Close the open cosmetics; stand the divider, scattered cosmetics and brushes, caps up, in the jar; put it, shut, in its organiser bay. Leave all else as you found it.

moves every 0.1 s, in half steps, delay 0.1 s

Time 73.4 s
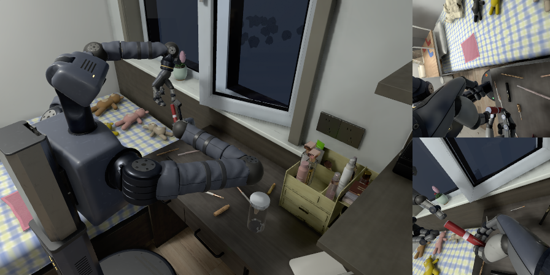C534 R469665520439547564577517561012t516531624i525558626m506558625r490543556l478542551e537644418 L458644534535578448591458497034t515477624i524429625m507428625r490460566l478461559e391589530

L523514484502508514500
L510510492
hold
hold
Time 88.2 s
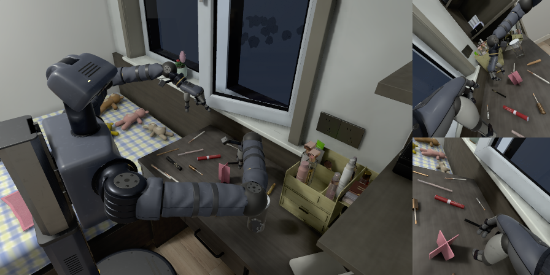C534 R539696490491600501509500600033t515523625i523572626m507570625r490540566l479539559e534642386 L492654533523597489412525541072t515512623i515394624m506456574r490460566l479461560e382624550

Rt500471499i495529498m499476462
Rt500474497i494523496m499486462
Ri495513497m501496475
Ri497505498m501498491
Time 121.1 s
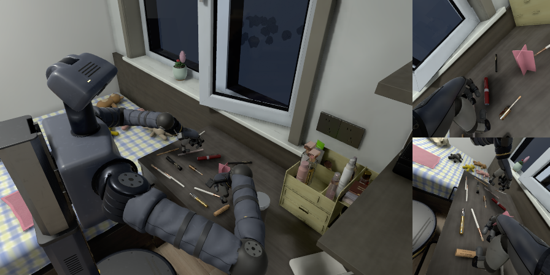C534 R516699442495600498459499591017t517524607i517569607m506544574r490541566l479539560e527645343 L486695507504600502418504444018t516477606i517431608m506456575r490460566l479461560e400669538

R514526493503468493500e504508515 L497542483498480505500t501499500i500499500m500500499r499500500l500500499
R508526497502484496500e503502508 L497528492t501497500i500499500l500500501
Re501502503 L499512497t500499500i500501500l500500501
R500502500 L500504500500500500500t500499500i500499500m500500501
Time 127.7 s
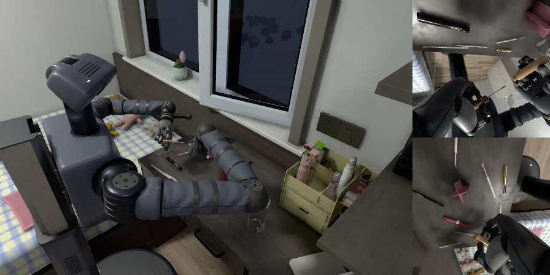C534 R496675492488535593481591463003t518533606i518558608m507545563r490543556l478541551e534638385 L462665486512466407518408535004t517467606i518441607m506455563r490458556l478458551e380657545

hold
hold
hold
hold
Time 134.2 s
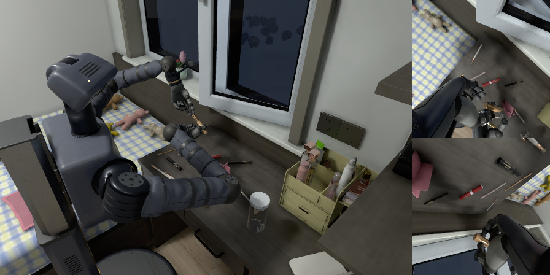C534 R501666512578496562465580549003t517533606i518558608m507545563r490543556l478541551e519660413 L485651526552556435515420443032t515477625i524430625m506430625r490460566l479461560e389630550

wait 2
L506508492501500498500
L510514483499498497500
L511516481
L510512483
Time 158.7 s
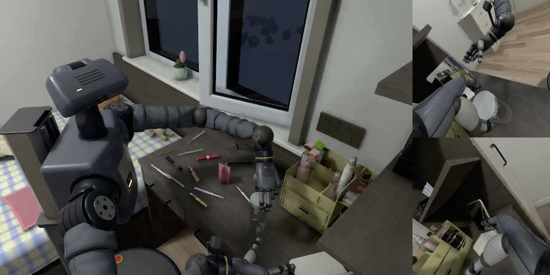C534 R552679369574516566567500425096t515488623i521604625m504606625r488607622l472602603e465657288 L550679420500600500488500599065t515494624i524415625m506414625r490460566l479461560e497644501

Lt500490500i499505500
Lt502468496i499515499m500512498r500499498l500499498
Lt504449487i498524496m499521495r500500497l501500497
Lt505446483i498528495m499525493r500500497l501500497
Lt505446482i497530494m500528492r500500497l501500498
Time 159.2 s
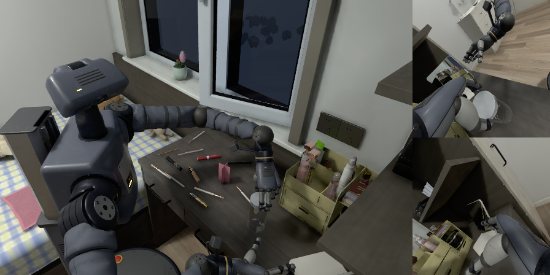C534 R552679369574516566567500425096t515488623i521604625m504606625r488607622l472602603e465657288 L550679420500600500488500599060t515491624i524416625m506416625r490460564l479460558e497644501

Lm500528492r500500497l500500498
Lr500500497l500500498
Lt506446481r500500497l500500498
R499500502 L500498500
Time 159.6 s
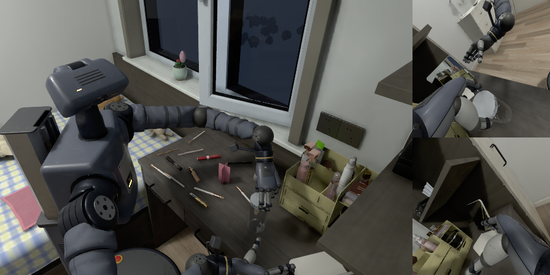C534 R552679369574516566567500425096t515488623i521604625m504606625r488607622l472602603e465657288 L550679420500600500488500599059t515491625i525417625m505416625r490460560l479461555e497644501

R496498509498498499500 L500490500r500499497l500499498
R493496516496494498500 L498480499
R490494522495490498500 L498470499500502500500
R488494525492486499500 L496462498500506500500i496531493r499499499l500499499
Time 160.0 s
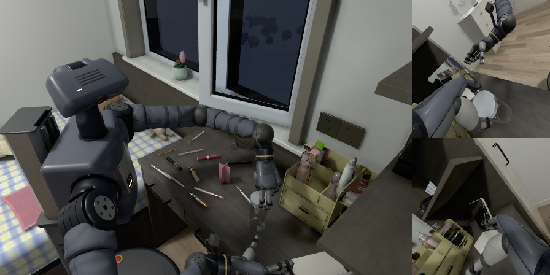C534 R551679372571517568570497428096t515488623i521604625m504606625r488607622l472602603e465657288 L550675420500600500489500599059t515490625i525416625m505416625r491459557l479460552e497642501

R483492532488482497500 L494458499504524500500
R480490539485476493500 L490460498506546501500e517468464
R477490547484470491500 L490464498508562501500r500498499l500499499e520464447
R475490550485468489500 L489468500511570500500e521462435
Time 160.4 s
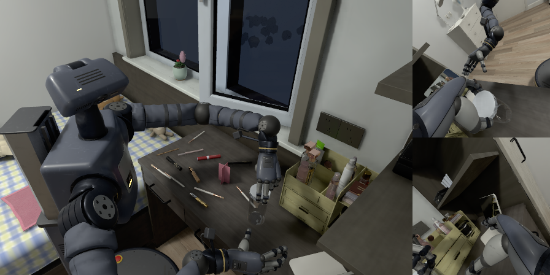C534 R547677379561521576579489440096t515488623i521604625m504606625r488607622l472602603e466656288 L548667420501600503513497599059t515491625i524416625m505416625r490459557l478459552e500638497

R477490551486468487500 L487472499510572498500e521464430
R481488551486470487500 L488474497511572496500e513462433
R486492546490476489500 L488478497509572495500e510460434
R491494540495482491500 L487480499507572494500e505452445
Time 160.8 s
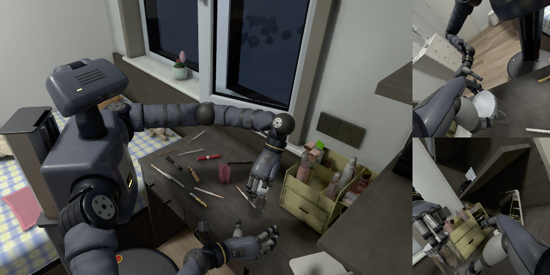C534 R542675391544525586589476461096t515488623i521604625m504606625r488607622l472602603e467656288 L546661420506599509563489577059t515491625i524416625m505416625r490457556l478458551e503630483

R496496533496488494500 L487482499508572493500e498442455
R499496526498492495500 L487482499506572492500e496434461
R502498521499496497500 L488484497504572491500e493438466
R503500517 L487486499504572491500t504447481m501528492e492454474
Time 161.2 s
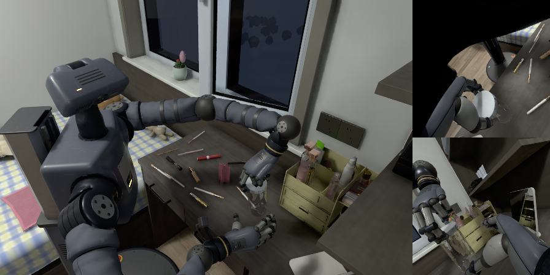C534 R541675398538526589591471470096t515488623i521604625m504606625r488607622l472602603e470659291 L543657419518598506595481525059t516491625i524416625m505416625r490457556l478458551e503614471

R502500510 L489488500501574492500e495474482
L490490498500574491500e496482494
L490492498498572490500e496482505
L492496499497570492500e497486507
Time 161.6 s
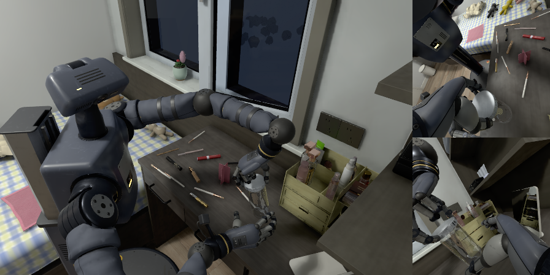C534 R541675400538526589591471470096t515488623i521604625m504606625r488607622l472602603e471659292 L542655418525597496594475477059t515491624i524416625m505416625r490457556l478458551e502610469

L495500498496560494500
L498504495498550495500
L501512494497534497500
L501516494498520499500
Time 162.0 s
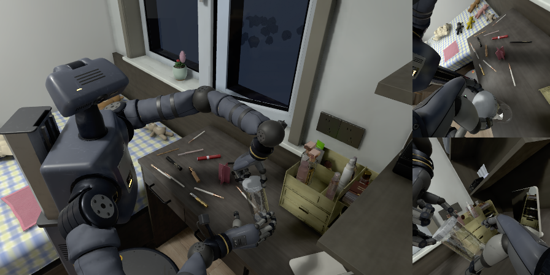C534 R541675400538526589591471470096t515488623i521604625m504606625r488607622l472602603e471659292 L541655417525595483575470441059t515491624i524416625m505416625r490457556l478458551e502608471

hold
hold
L500500500
hold
R500500504t500505502i500496501m500496500r500496500l500498501
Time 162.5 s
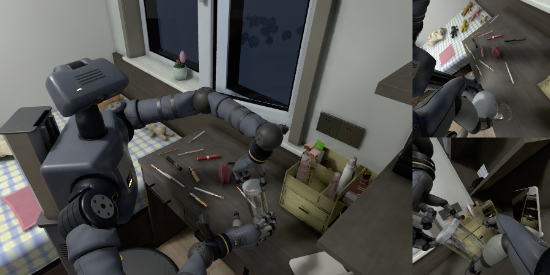C534 R541675400538526589591471470096t515488623i521604625m504606625r488607622l472602603e471659292 L541657416524595481571469437059t515491624i524416625m505416625r490457556l478458551e502609471

R506498525m500495500r500495500
R515498549i500498500m500495500r500495500
R520500566t500513503i500497501m500496501r500498500e552526550
R522500572t500501500i500505499m500499500
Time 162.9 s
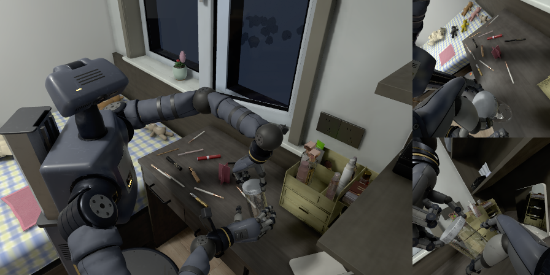C534 R544674409538526589591471470088t515495625i521596627m504600626r488601622l473598605e479664299 L541657416524595481572469437059t515491624i524416625m505416625r490457556l478458551e502609471

R519498559500500500500t500511502i500502500m500497500
R513500539t500524501i500493501m500493500
R507500519t501538499i499483503m500490500
Rt500486497i500505498m500504500
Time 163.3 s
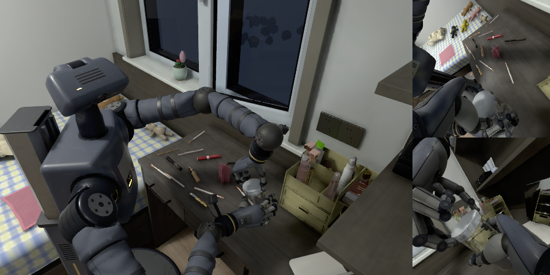C534 R547675418538526589591471470063t515515627i521593628m504593626r488601622l473598605e485667307 L541657416524595481572469437059t515491624i524417625m506416625r490457556l478458551e502609471

Rt500473496i500509497
Rt500479496i500510497m500496499r500496500l500496502
Rt500493499i500508498m500496500r500495500l500495502
Rm500496500r500495500l500495502
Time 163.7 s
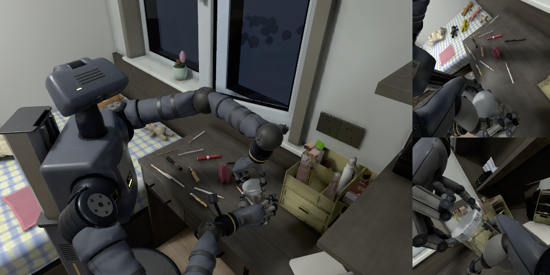C534 R547674418538526589591471470090t515492624i521601626m504593625r488598622l473595607e485667307 L541657416524595481572469437059t515491624i524417625m506416625r490457556l478458551e502609471

Rm500495500r500495500l500497501
Rm500495500r500495500l500493502
Rm500495500r500495500l500491501
Rm500495500r500495500
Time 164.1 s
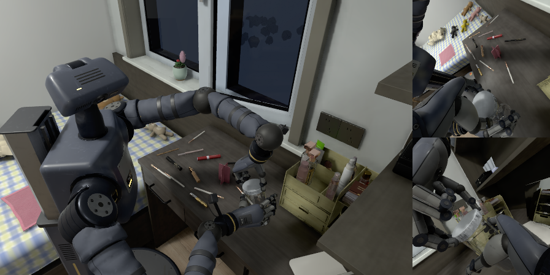C534 R547674418538526589591471470089t515492624i521604625m504589626r488592621l473589609e485667307 L541657416524595481572469437059t515491624i524417625m506416625r490457556l478458551e502609471

Rm500495500r500495500l500495500
Rm500495500r500495500l500501500
Rm500495500r500495500
Rm500495500r500495500
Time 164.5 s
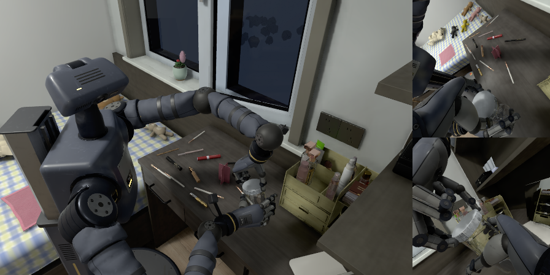C534 R547674418538526589591471470086t515493624i521604625m504583626r488586621l472585609e485667307 L541657416524595481572470437059t515491624i524417625m506416625r490457556l478458551e502609471

Rm500495500r500495500
Rm500495500r500495500
Rm500495500r500495500
Rm500495500r500495500
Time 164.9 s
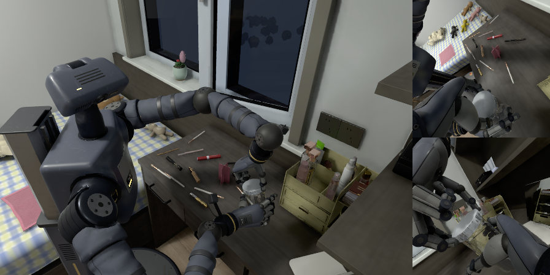C534 R547674418538526589591471470082t515493624i521604625m504576626r488579622l473585609e485667307 L541657416524595481572469437059t515491624i524417625m506416625r490457556l478458551e502609471

Rm500495500r500495500
Rm500494500r499500500
Rm500494500
Rm500494500r500502500 L500500500499500497500
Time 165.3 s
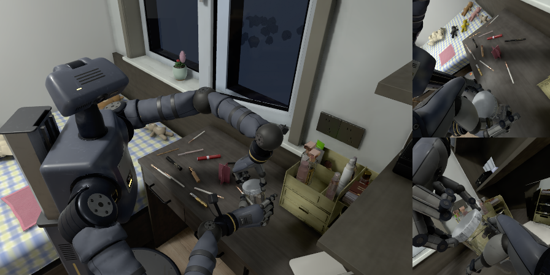C534 R547674418538526589591471470079t515493624i521604625m504570626r487577622l473585609e485667307 L541657416524595481572470437059t514491624i524417625m506416625r490457556l478458551e502609471

Rt500509502i500494502m500497499r500504500l500499500
Rt501533503i500482504m500493497r500503500l500497501
Rt502554496i499472503m500488494l500496501
Rt503553491i499472501m500485493r500495499l500495501
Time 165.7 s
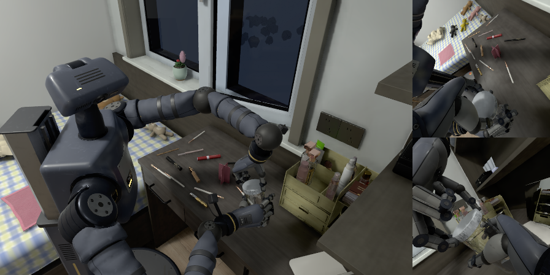C534 R547674418538526589591471470058t515508627i521593628m504567625r487580622l472585609e485667307 L541657416525595481571469437059t515491624i524417625m506416625r490457556l478458551e502609471

Rt503544489m500481492r501492499l500493501
Ri500486499m501481491
Rt501537490i500487500m501480491r500503501l501492501 L497500501
Rt500535490r499506501l501492501
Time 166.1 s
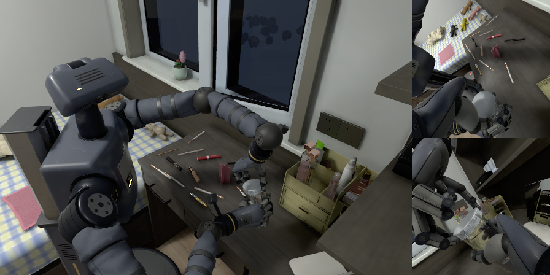C534 R547674419538525589591470470037t517521626i520581628m504566625r488575621l472584609e485668307 L541657416525595481571469438059t515491624i524417625m506417625r490457556l478458551e502609471

Rt500534491i501491501m501482492r499503500
Ri501489500r500495499
Rr501492499 L497500501500500500500
R501498498502502501500t499534491i500487500m500483492r501497500 L499500502499490502500
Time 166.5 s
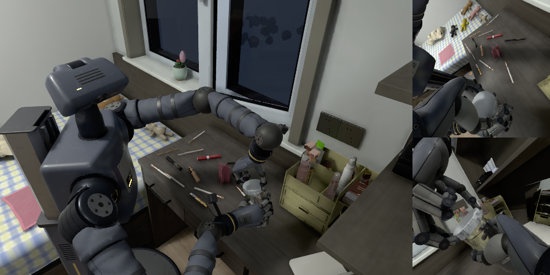C534 R547675419538525589590470470038t517521625i521582628m505565625r487576621l472583609e485668307 L541657416525595481572469438059t515491624i524417625m506417625r490457556l478458551e502609471

R501498498502506501500m500482492r500506501 L500500500494476504500
R503498499504512500500 L498500499487452509500e502510514
R503500499505516498500i500489500m500483492r500503500 L498500499483432514500
R504500502505520498500t501533492m500484492r500492498 L497498497479422517500t516445482i495528494
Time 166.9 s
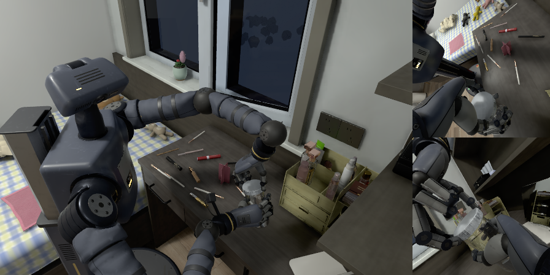C534 R547674418543523587588470464037t515521625i521582628m505564625r488580622l473584609e485669308 L541657416525595481587470460058t503491623i526419625m508416625r490457556l478458551e502611472

R504500502505524498500m500486493r500492499 L498498495477418516500t522446482e500520548
R501500503505524498500m500487494r500497500 L499498497476418513500t525446482
R501500503506524496500i500488500m500486493r500507501l501492501 L500498500476416513500
R500500500506522496500 L502498501478418514500e488518576
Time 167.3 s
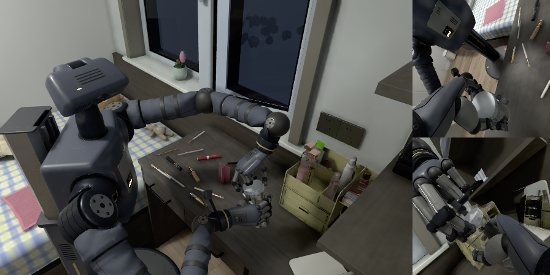C534 R548674418556519581581469451036t514522625i521582628m505563625r488574621l473584609e485675313 L540657415524595481596480521060t517492624i524418625m506417625r490457556l478458551e503615481

R501500498507522499500i500489500r500503500 L504498502478420514500t504444481m500525493
R499500497507522499500m500486494r500492499 L504500502481418513500
R499500497505522498500 L503500503481418513500e476510577
R501498498505520498500r500498500 L503498503481420513500t500445481i498531493
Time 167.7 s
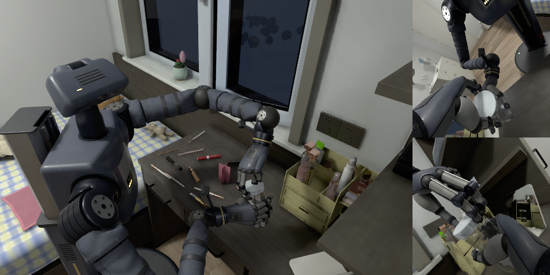C534 R549674418569513571571469437036t516522625i520582628m505563625r488575621l473583609e485681321 L541657415523595481567498574059t521492624i523417625m505418625r490457556l478458551e500620497

R501498498503520497500i500488500m500486493r500507501 L503500503481420513500e466492570
R501500498503522497500e504518535 L504500502481420513500
R499500497503520497500i500489500m500487494r500503500 L504500502482422511500
R498498499503518497500t499532492r500492499 L501498503484430510500
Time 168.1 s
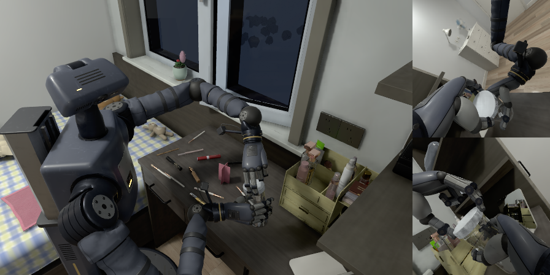C534 R550673417579509560560470426036t517522625i520582628m504563625r488579622l472582610e485686328 L541656415523595481512517598059t519491624i523417625m505417625r490457556l478458551e493618512

R498498499503516497500 L501500503486436511500t501445481m502526492e473430516
R501500498503514497500r500499500 L504500502487442509500
R501500498503514497500r500506501 L502498501487450509500e477416487
R498498499503512499500 L502500501489456510500e484442486
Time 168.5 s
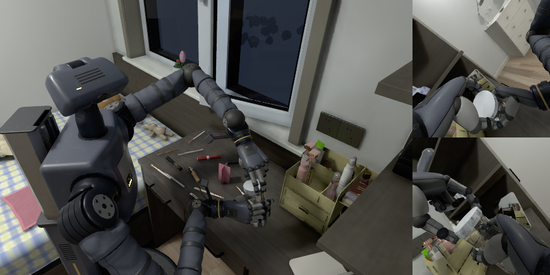C534 R551673416586506551550471419036t516522625i520582628m504563625r488574621l472582610e485688334 L542657415525595481466526590060t517491624i524417625m507417625r490457556l478458551e487605516

R498498499501510498500 L501498503490458508500e495486496
R498500499503512497500t498532492i501489500r500497499 L500500500487452509500e508536510
R500500500506516496500r500495499 L504500502483436512500e520562509
R500498500506518496500r500497499 L505498504481424513500
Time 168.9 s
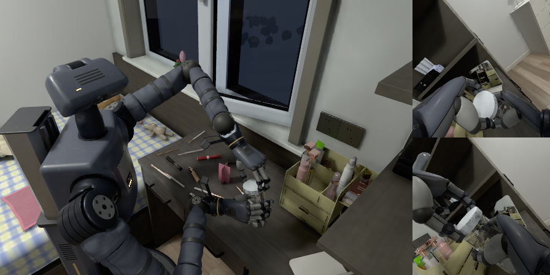C534 R551673416590504543542472414035t515522625i520582628m504563625r488577621l472582609e485691339 L541657415523595481435529570060t515491624i524417625m507416625r490457556l478458551e486601515

R498498499506520496500r500503500 L505496502479420512500
R497500497506520496500 L504498502479420512500e528508458
R497500497506520496500e484520539 L504498502479420512500
R496500498506520496500r500496500e478524543 L505498502481420513500
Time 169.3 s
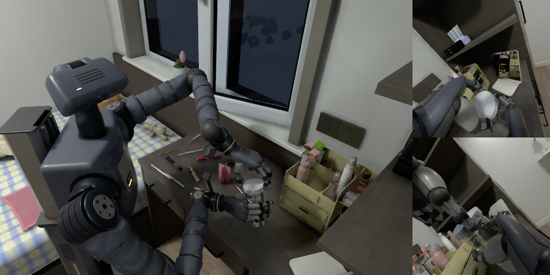C534 R551673415596499528526474407035t514522625i520581628m504563625r488578621l473583609e484694349 L541656416523595480404525509060t515492624i525418625m507417625r490457556l478458551e493608508

R496500498506520496500r500493499 L505498504481418513500
R496500498506520496500r500497500 L502498505481418513500e524488427
R497500497506520496500r500505501l500493501e481514542 L503498503481418513500e519480429
R497500497506520496500i500489500r500507501l500492501 L503498503481420513500
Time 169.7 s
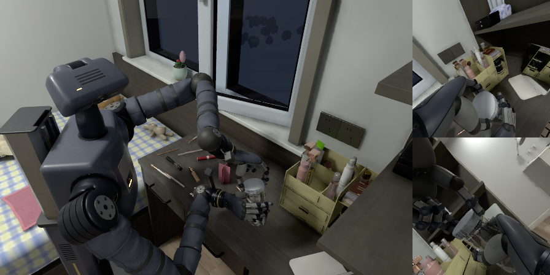C534 R552672414599495515513477404035t514522625i520581628m504563625r488574621l473583609e482696356 L542656416523595480411512457060t513492624i524418625m508417625r490457556l478458551e497607497

R497500497506520496500t500532493i500490500m501488495r500504500l501493501e481512542 L500500504481420513500e516502437
R497500497506520496500r500496499 L500500504483418514500t508444481i496529493e508488438
R497500497506520496500r500492499 L498500504482418516500e499466440
R498500495506520496500 L499500502482420516500e490450445
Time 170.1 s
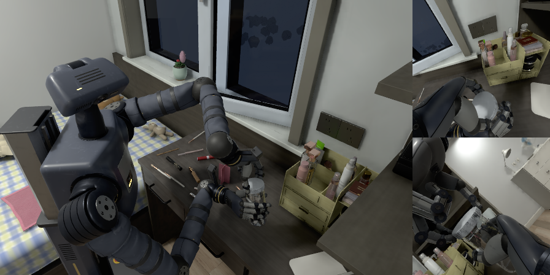C534 R551672413600492497496481402036t514521625i520581628m504563625r488575621l473583609e479698367 L541656417524595480458491410060t513492624i524418625m508417625r490457556l478458551e500603480

R499500497506518496500t501533492r500504501l500493501 L499500502482420516500t509444481e488456449
R501498498506516496500t501534492i500489500r500507501l500492501e511490525 L497498501483430514500
R501498498504512495500t501533492i500490500r500505500l500493501e516488514 L499498502486452511500e500500480
R500500500503506497500r500499500 L499498502492472507500
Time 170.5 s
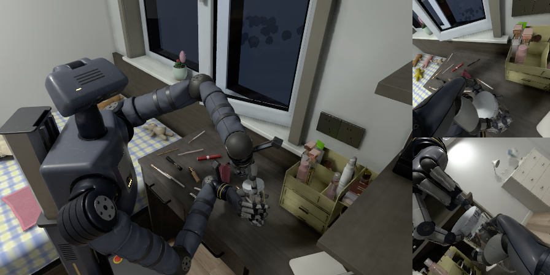C534 R551672412598490486484484403036t514521625i520581628m504563625r488578622l472583609e480696372 L541656417525595481504479402060t515492624i524418625m507417625r490457556l478458551e499598473

Rr500492499 L497492501497488503500
L496488500
Rr500503500
Ri500489500r500508501l500492501
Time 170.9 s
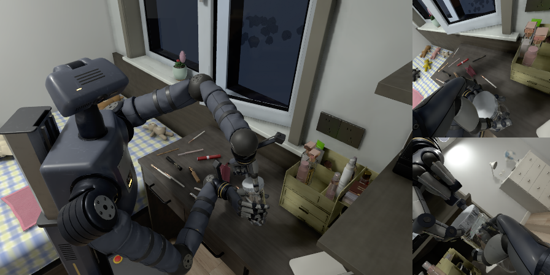C534 R551672412598489484482485403036t515521625i520581628m504563625r488573621l472583609e481695373 L540654417525595481513477403060t516492624i524418625m507417625r490457556l478458551e498598472

Ri500490500r500505500l500493501
Rr500498500
R499500493499496502500r500492499 L497494501
R502504481498490504500 L496480505
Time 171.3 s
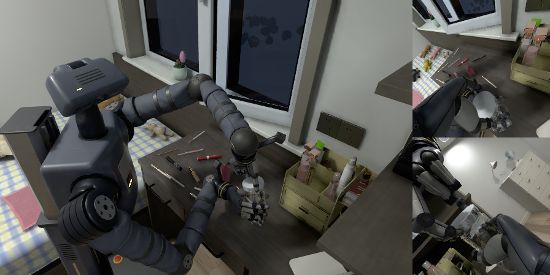C534 R552672412598490485483485403036t515521625i520581628m504563625r488575621l472583609e481696372 L540654417525595480512477404060t516492624i523418625m507417625r490457556l478458551e498598472

R503508469496484505500r500503500e482518448 L491472511502502501500e486468507
R503510460492476507500i501489500r500508501l501493500e474522427 L481478518503506503500e479456512
R504510453489468510500i501490500r500505501 L476506529506512507500e481464518
R505512450486462511500r500498500 L478556538510518511500e497496521
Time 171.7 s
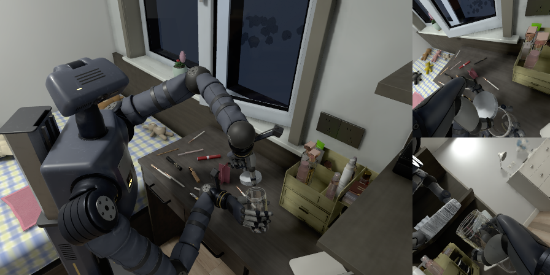C534 R552675404600496503502479402036t515521625i520581628m504563625r487579622l472582609e477699356 L537651422522596482508479402060t517492624i524418625m507417625r490457556l478458551e495590475

R506512448482460510500m500489496r500492499l500492501 L482594540513522515500e513528519
R508512449481458507500r500496499l500493501 L485610537515522516500e519544515
R508514449482458505500r500503500 L485612533514522513500e519546506
R506512448481458502500 L486612531513520510500e521558507
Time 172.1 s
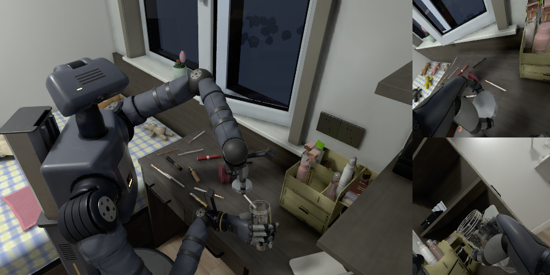C534 R554678394594504534533467412036t515522625i520581628m504563625r487575621l472582609e473694327 L533674430509599489493490401060t517492624i524418625m507417625r490457556l478458551e498598479

R506512448479458502500 L487614529512518508500e523568504
R510514450480458500500r500499500l501492501 L488616525512518508500
R510514450481460498500r500495499 L490606522510516507500
R509512451485466495500 L493588516509512504500e512566497
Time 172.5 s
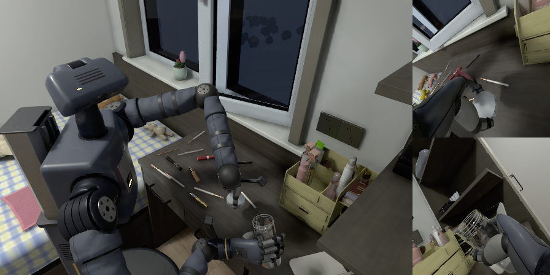C534 R555681385581510558556457429036t515522625i520581628m504563625r487577621l472582609e469682307 L530696436502600497481497402060t517492624i524418625m507417625r490457556l478458551e502609479

R506510457487472494500t499531493r500503500 L495568511505506502500e509562500
R505510465491478496500 L498548505502502501500e504540500
R504506476494486499500 L500530504500502500500e503526499
Rr500496500 L499522502t504444481m498526491e502524501
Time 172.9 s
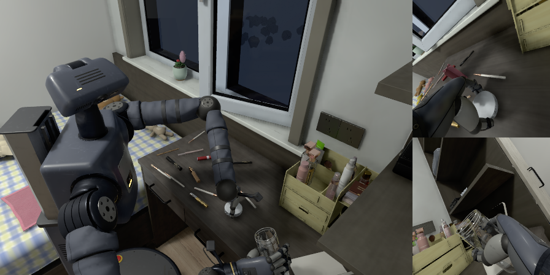C534 R556683377568514572567449446036t515521625i520581628m504563625r487578621l472582609e465669294 L529710438500600500477500403060t517492624i524418625m507417625r490457556l478458551e504622478

R501500498r500493499 L499516502e501520503
Rr500496500 L499508502e500512504
Rr500504501
Rt499532492i500489500m501488495r500507501
